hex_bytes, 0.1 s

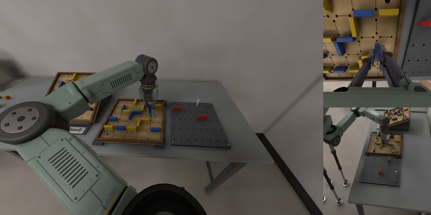R -59 414 440, 1 100 0, 100 -1 -8, 11. Base. Camera 495, 0 67 74, 100 0 0

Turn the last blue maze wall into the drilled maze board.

80080380B7FD7FB7F3FF8800800800
